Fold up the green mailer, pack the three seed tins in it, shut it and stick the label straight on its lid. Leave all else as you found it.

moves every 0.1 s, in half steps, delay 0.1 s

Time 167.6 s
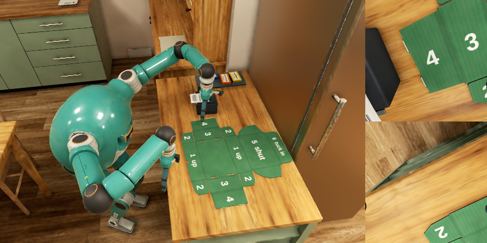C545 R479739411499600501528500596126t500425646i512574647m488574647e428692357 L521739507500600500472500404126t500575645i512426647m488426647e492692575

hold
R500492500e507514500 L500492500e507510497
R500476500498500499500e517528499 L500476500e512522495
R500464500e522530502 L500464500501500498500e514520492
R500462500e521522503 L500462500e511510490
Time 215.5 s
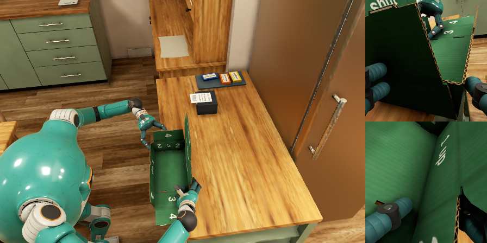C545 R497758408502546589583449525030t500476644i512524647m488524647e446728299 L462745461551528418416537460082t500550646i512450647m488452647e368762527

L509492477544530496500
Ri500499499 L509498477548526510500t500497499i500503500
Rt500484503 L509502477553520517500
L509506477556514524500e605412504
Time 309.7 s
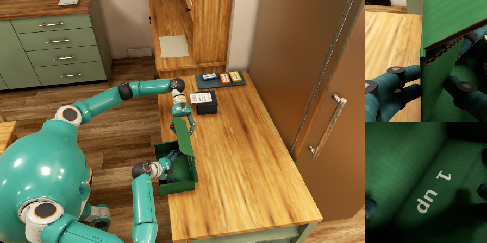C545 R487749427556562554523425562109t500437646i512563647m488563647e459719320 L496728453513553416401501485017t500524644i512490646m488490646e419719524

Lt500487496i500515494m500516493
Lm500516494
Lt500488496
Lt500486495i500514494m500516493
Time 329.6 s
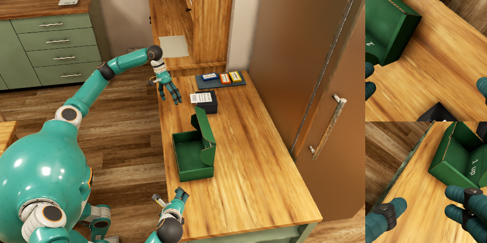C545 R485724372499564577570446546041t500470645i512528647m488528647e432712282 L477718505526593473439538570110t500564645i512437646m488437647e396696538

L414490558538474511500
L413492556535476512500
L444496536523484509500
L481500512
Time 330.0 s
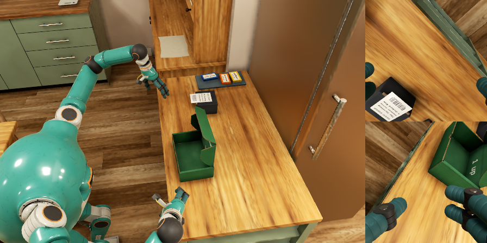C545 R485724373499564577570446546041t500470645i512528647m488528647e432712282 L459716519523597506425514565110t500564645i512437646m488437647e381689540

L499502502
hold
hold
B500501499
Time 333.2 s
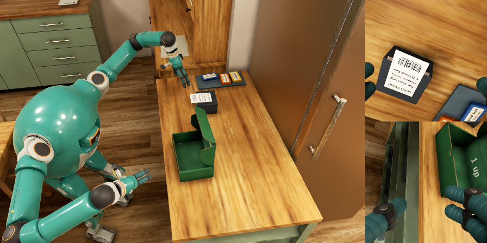C545 R452724396533564569583446510041t500470645i512528647m488528647e364712338 L492715542523597499459510591110t500564645i512437646m488437647e432688593

B494540468
B495539468
B495538469
B495536469
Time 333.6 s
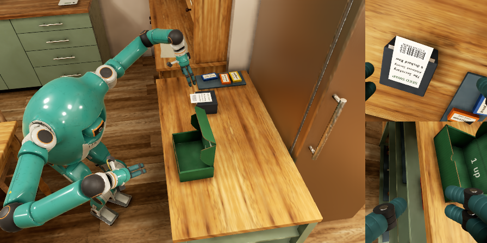C545 R447724403540564565584446502041t500470645i512528647m488528647e354712354 L501715544522597497468510594110t500564645i512437646m488437647e446688601

B495535470
B495535471
B495534472
B495532473
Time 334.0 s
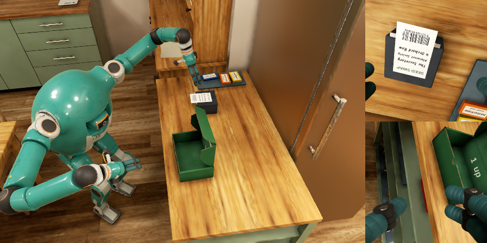C545 R442724410546564562584446494041t500470645i512528647m488528647e345712369 L509715545522597495477510597110t500564645i512437646m488437647e460688607

B496530475
B496528477
B496526478
B496524480
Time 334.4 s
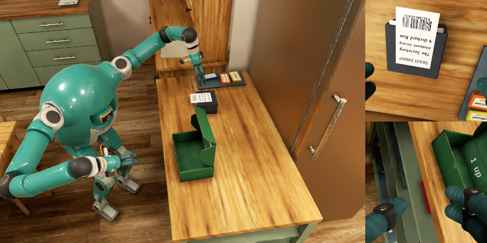C545 R439724416550564558583446488041t500470645i512528647m488528647e339712383 L516715546522597493485510598110t500564645i512437646m488437647e472688611

B496523481
B497520483
B498518485
B498516487
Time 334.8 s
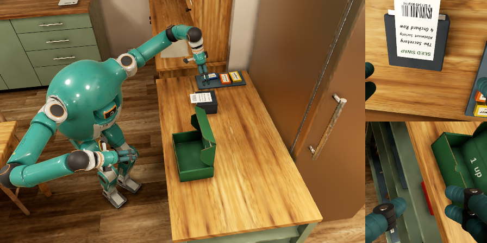C545 R437724421554564555582446483041t500470645i512528647m488528647e335712394 L522715546521597492490510599110t500564645i512437646m488437647e481688614

B498514489
B498511491
B498508493
B499506494
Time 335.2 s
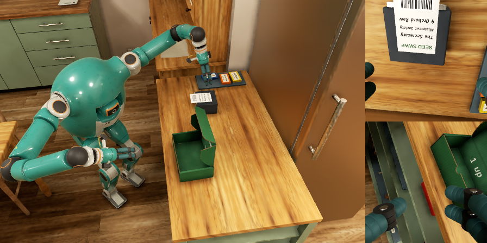C545 R436724424556564553582446480041t500470645i512528647m488528647e334712400 L525716546521597491494510599110t500564645i512437646m488437647e487688615

B499504497
hold
hold
hold
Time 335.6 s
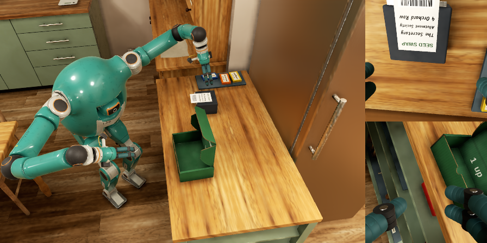C545 R436724424556564552581446479041t500470645i512528647m488528647e333712402 L526716546521597491495510599110t500564645i512437646m488437647e488688615

hold
hold
L503504507t500501500i500499500m500499500
L520518540503500502500t500504500i500496500m500496500
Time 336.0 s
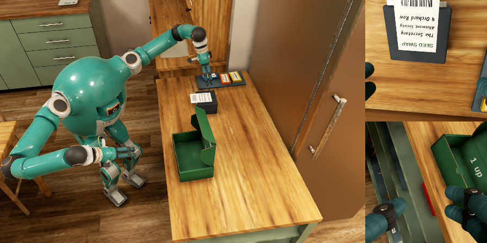C545 R436724424556564552581446479041t500470645i512528647m488528647e333712402 L526715546521597491495510599110t500564645i512437646m488437647e488688615

L538534576507498504500
L548542596506498506500
L551542598506498506500
L549542597507498504500
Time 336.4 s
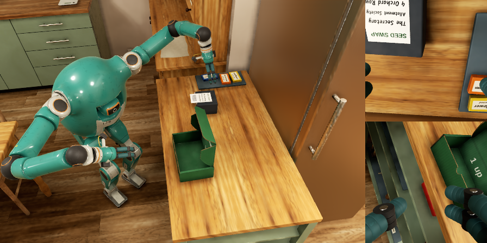C545 R436724424556564552581446479041t500470645i512528647m488528647e333712402 L533722559518598495494507600118t500568645i512433646m488433646e481684623

L548542596507500504500
L548544596505500503500
L549548594503498502500
L549550594504498500500
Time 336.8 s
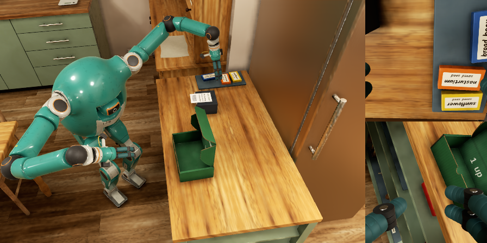C545 R436724424556564552581446479041t500470645i512528647m488528647e333712402 L543732581514599499493502600118t500568645i512433646m488433646e475679627

L544548587
L527530553
L508510518
hold
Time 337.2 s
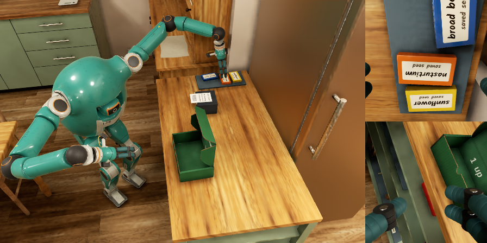C545 R436724424556564552581446479041t500470645i512528647m488528647e333712402 L552741598514599501492500600118t500568645i512433646m488433647e475679627

hold
hold
hold
L501498498
hold
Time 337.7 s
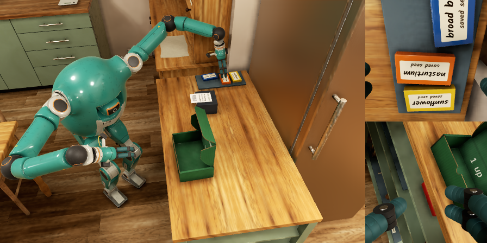C545 R436724424556564552581446479041t500470645i512528647m488528647e333712402 L552741598514599501492500600118t500568645i512433646m488433647e474679627

hold
hold
L516524500
L531546502
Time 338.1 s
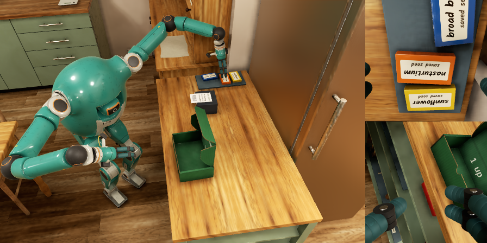C545 R436724424556564552581446479041t500470645i512528647m488528647e333712402 L552741598514599501492500600118t500568645i512433646m488433647e474679627

L530556504
L520550502500498500500
L509546501
L502540501
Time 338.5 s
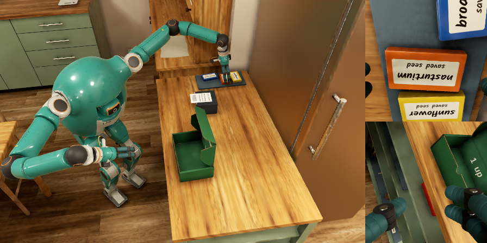C545 R436724424556564552581446479041t500470645i512528647m488528647e333712402 L558753598514599501491500600118t500568645i512433646m488433647e479684625

L500526500
hold
hold
hold
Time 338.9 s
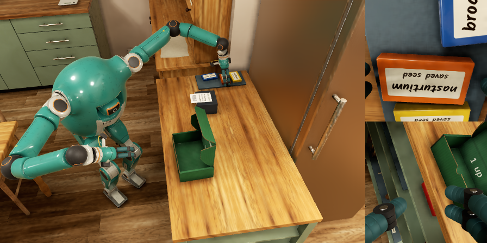C545 R436724424556564552581446479041t500470645i512528647m488528647e333712402 L558757599514599501491500600118t500568645i512433646m488433647e480686625

Lt500490500i500509500m500509500
Lt500486500i500513500m500512500
Li500512500m500512500
Lt500493500i500511500m500512500
Li500506500m500505500
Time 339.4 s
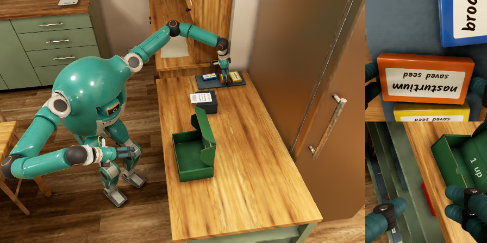C545 R436724424556564552581446479041t500470645i512528647m488528647e333712402 L558757599514599501491500600094t500555645i512445646m488444647e480686625

Lt500506500i500502500m500501500
Lt500499502i500504501m500503501
L500500500t500492502i500508501m500507501
Lt500485501i500514500m500514500
